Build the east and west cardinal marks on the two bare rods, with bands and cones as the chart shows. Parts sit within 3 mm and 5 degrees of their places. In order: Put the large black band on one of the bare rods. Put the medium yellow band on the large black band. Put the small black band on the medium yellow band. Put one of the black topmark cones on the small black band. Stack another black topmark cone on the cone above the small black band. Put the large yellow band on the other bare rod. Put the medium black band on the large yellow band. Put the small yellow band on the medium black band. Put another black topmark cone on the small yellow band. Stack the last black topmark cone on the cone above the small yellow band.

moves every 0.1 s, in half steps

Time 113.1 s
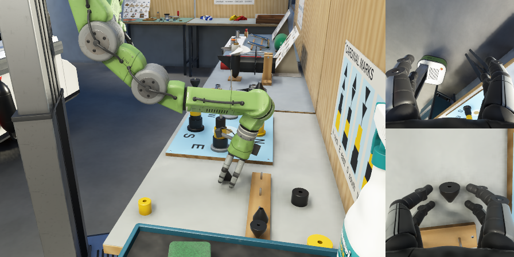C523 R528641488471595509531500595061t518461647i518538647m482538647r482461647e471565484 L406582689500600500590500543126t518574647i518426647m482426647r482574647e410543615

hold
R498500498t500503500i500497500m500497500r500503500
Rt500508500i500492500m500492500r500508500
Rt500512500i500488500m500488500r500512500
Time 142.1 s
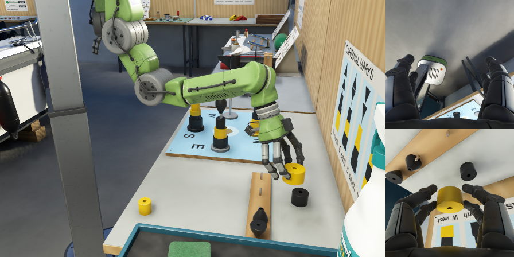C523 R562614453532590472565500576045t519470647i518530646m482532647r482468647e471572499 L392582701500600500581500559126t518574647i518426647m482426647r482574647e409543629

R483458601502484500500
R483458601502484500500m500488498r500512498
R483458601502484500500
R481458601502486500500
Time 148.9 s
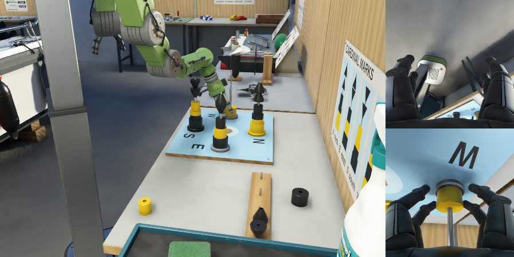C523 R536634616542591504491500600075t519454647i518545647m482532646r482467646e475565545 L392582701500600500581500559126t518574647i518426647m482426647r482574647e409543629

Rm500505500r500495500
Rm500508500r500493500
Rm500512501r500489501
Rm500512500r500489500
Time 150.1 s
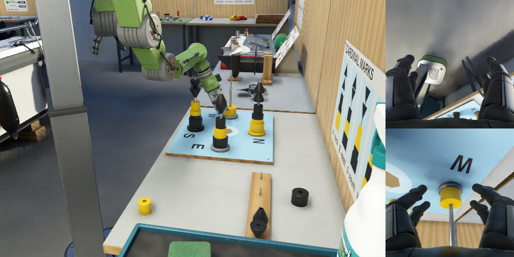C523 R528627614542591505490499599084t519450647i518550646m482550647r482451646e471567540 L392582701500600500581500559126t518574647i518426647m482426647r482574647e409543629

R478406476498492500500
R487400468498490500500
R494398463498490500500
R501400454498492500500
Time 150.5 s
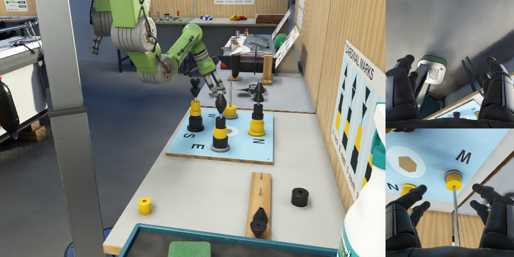C523 R525606608542590508482499598084t519450647i518550646m482550647r482451646e469568535 L392582701500600500581500559126t518574647i518426647m482426647r482574647e409543629

R506404446
R513416435
R520428422498504502500
R528442410498508502500
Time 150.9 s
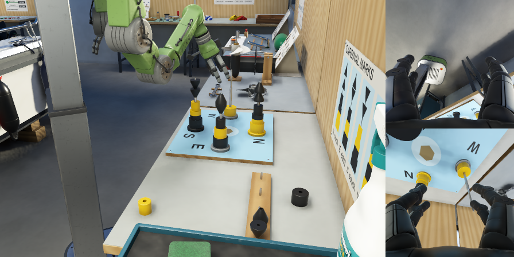C523 R528588595541591509481499598084t519450647i518550646m482550647r482451646e469566529 L392582701500600500581500559126t518574647i518426647m482426647r482574647e409543629

R532458403498512500500
R537472399498514500500
R539484398498516500500
R539494396498518500500
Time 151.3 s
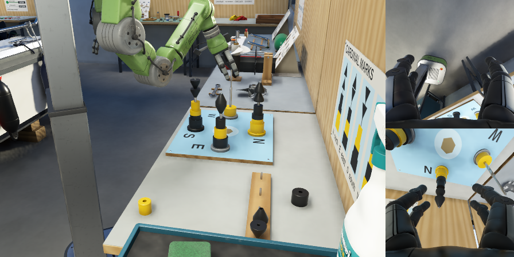C523 R535581574542591505490499600084t519450647i518550646m482550647r482451646e468565521 L392582701500600500581500559126t518574647i518426647m482426647r482574647e409543629

R539504396498520500500e488496461 Le500502500
R539512398498520500500
R537516397498520500500
R535522397498518500500
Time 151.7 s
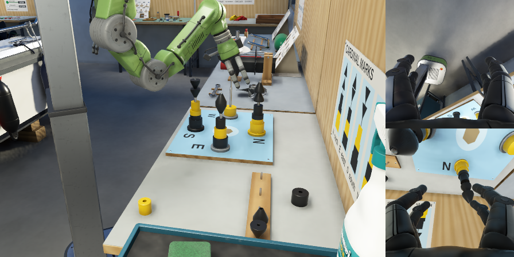C523 R544583553542591499504499600084t519450647i518550646m482550647r482451646e466566513 L392582701500600500581500559126t518574647i518426647m482426647r482574647e409543629

R535526397498518498500
R533530399498518498500
R531534401498518500500
R529538400498518500500
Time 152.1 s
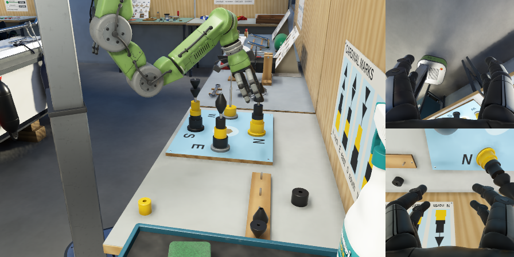C523 R550588534542591494515499599084t519450647i518550646m482550647r482451646e463569509 L392582701500600500581500559126t518574647i518426647m482426647r482574647e409543629

R527542400500518500500
R525544402500518498500
R524546404498518498500
R524548404498516500500
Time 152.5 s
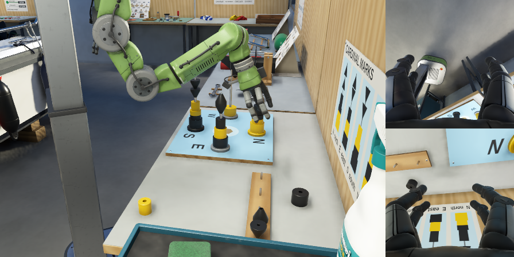C523 R556597513540591489528499596084t519450647i518550646m482550647r482451646e462571506 L392582701500600500581500559126t518574647i518426647m482426647r482574647e409543629

R522548404498516500500
R522548404498518498500
R520550404498518498500
R520550404500518500500
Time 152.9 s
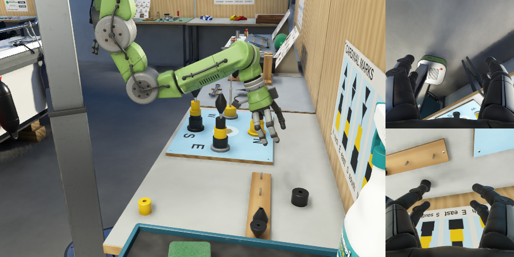C523 R562609490539591483541500591084t519450647i518550646m482550647r482451646e464572505 L392582701500600500581500559126t518574647i518426647m482426647r482574647e409543629

R522550406500518500500
R522548406498518498500
R520548410498518498500
R516542421498514500500
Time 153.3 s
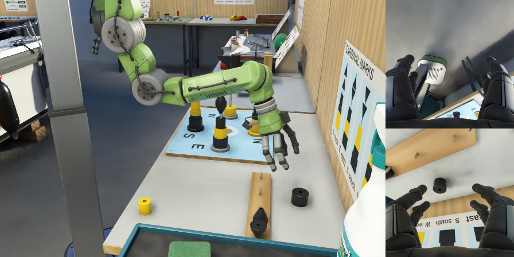C523 R567620470536591478553499585084t519450647i518550646m482550647r482451646e470573502 L392582701500600500581500559126t518574647i518426647m482426647r482574647e409543629

R512530441498510500500
R508518463498506500500
R504508484
hold
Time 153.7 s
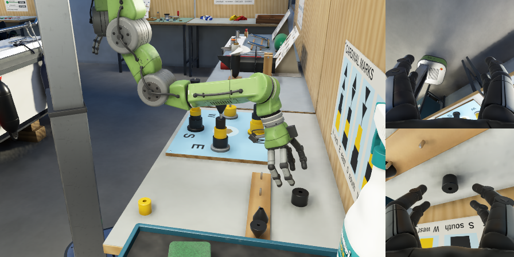C523 R569625462534591476557500582084t519450647i518550646m482550647r482451646e474572500 L392582701500600500581500559126t518574647i518426647m482426647r482574647e409543629

hold
hold
hold
R507516493t500506500i500495500m500495500r500505500e508514497
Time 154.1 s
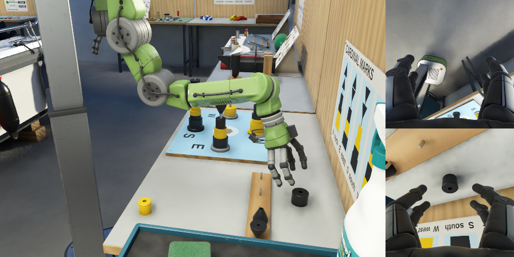C523 R569625462535591476557500582084t519450647i518550646m482550647r482451646e474572500 L392582701500600500581500559126t518574647i518426647m482426647r482574647e409543629

R515536490
R513552491i500495500m500495500r500505500
R507558493i500495500m500495500r500505500
R498554496i500495500m500495500r500505500
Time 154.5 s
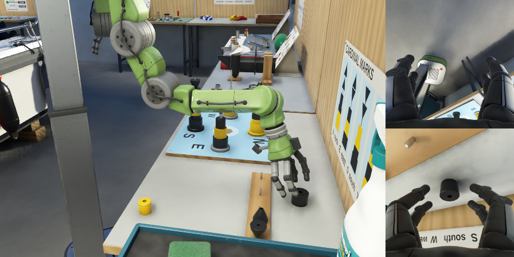C523 R572635460534591476557500582073t519456647i518544646m482544646r482456646e477574499 L392582701500600500581500559126t518574647i518426647m482426647r482574647e409543630

R496538498500502498500t500502500
R496520500t500503500i500496500m500496500r500504500
Rt500511499i500485498m500485498r500515498
Rt500501500i500498500m500498500r500502500
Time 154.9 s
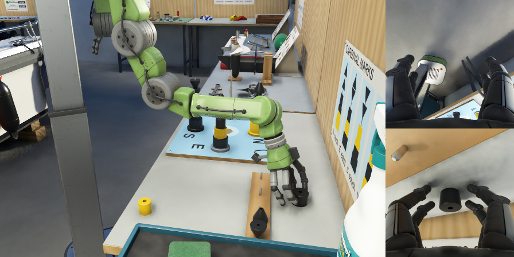C523 R571640460535591476557500582061t519460647i518537646m482537646r482463646e477575499 L392582701500600500581500559126t518574647i518426647m482426647r482574647e409543630

Rt500499500i500503500m500503500r500496500
Rr500492501
Rt500501500i500499500m500499500r500501500
Rt500508500i500491500m500491500r500510500
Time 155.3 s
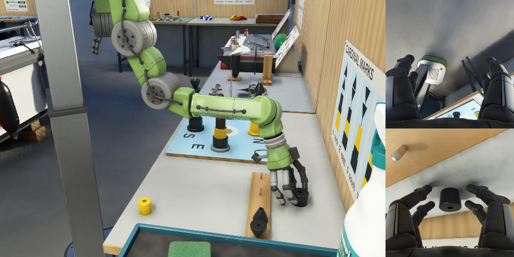C523 R571640460535591476557500582063t519460647i518539646m482539646r482461646e477575499 L392582701500600500581500559126t518574647i518426647m482426647r482574647e409543630

Rt500512500i500488500m500488500r500512500
Rt500512500i500490500m500490500r500506500
Rt500506499i500492499m500492499r500508499
Rt500512496i500480494m500479494r500522494
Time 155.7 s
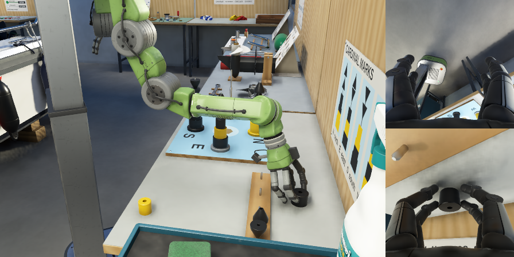C523 R571640460535591476557500582038t519473646i518527646m482529647r482470646e477575499 L392582701500600500581500559126t518574647i518426647m482426647r482574647e409543630

Rt500520492i500469487m500467486r500534486
Rt500516494i500476490m500468488r500532488
Rt500491504i500515506m500498501r500502501
R498480502500498500500i500524510
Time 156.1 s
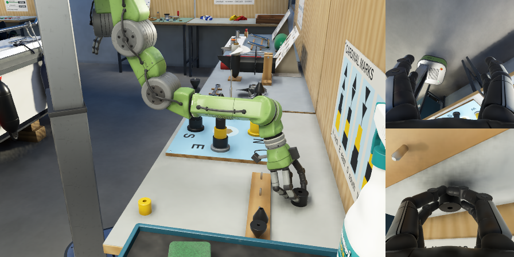C523 R571640460535591476557500582002t519487642i518505639m482528646r482472646e477575499 L392582701500600500581500559126t518574647i518426647m482426647r482574647e409543630

R497456506500496500500m500497501
R494442519500494500500m500495500r500504500
R490440537500490500500m500494499r500505499
R488458533502492500500r500506499
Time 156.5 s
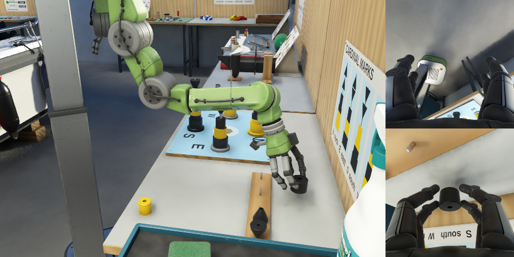C523 R571631463536590477554500584035t519474647i518525647m482529648r482471648e474575500 L392582701500600500581500559126t518574647i518426647m482426647r482574647e409543630

R495482513m500494498
Rm500493498r500507499
Rm500493498r500508498
Rm500492498
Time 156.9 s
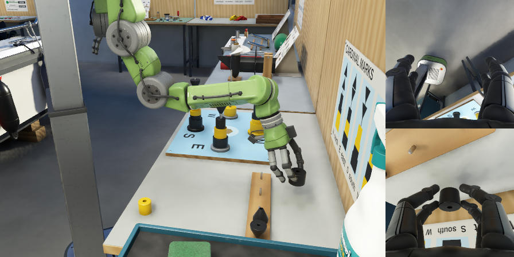C523 R570627467536591478552499585036t519474647i518526647m482528647r482471647e473575501 L392582701500600500581500559126t518574647i518426647m482426647r482574647e409543630

R498500500r500509498
Rr500509498
R496498502m500491498r500510498
Rm500490497
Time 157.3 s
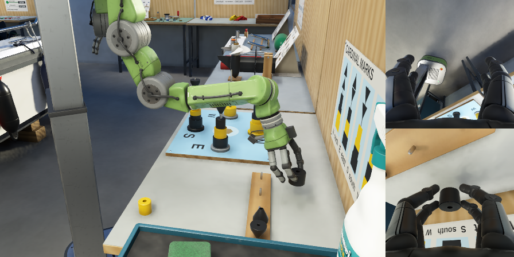C523 R570627467536591479552499585036t519474647i518526647m482529647r482471647e473575501 L392582701500600500581500559126t518574647i518426647m482426647r482574647e409543630

R498500500r500511497
hold
Rm500489497
Rr500511497
R498496502m500488497r500512497
